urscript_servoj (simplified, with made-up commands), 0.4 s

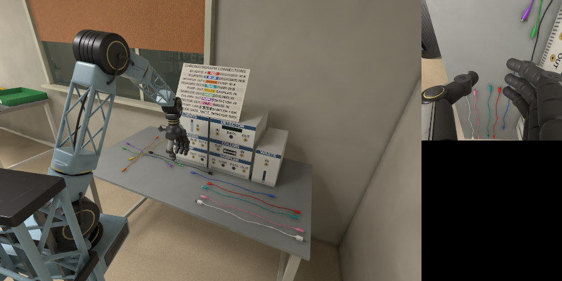R joints 24 20 11 110 -11 51 10, 629 -171 179, -2 -8 -100, 96 -27 0, 48, tips 0 -37 176, 30 35 178, 0 35 178, -30 34 178. Torso joints 423. Base. Camera -340 -492 774, 88 13 -45, 16 -99 4
servoj([0.4132, 0.3569, 0.1956, 1.9138, -0.1980, 0.8915, 0.1718])
rq_move(174)
set_thumb([0.000, -0.037, 0.176])
set_index([0.030, 0.035, 0.178])
set_middle([0.000, 0.035, 0.178])
set_ring([-0.030, 0.034, 0.178])
set_torso([0.423])
set_base([0.000, 0.000, 0.0000])

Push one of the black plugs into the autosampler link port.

servoj([0.4120, 0.3479, 0.1927, 1.9071, -0.1923, 0.9057, 0.1648])
set_index([0.030, 0.034, 0.178])
set_torso([0.395])
